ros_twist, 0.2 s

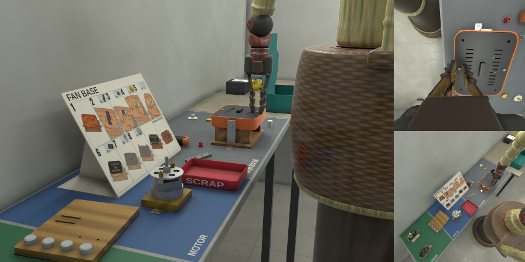R 416 -276 120, -1 0 -100, 97 24 -1, 15. Base. Camera -88 995 414, 49 -83 -27, -86 -51 0

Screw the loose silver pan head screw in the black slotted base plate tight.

twist: {linear: {x: -0.005, y: -0.005, z: -0.004}, angular: {x: 0.01, y: 0.01, z: 1.71}}
gripper: {position: 0.015}
cmd_vel: {linear: {x: 0.000, y: 0.000}, angular: {z: 0.00}}
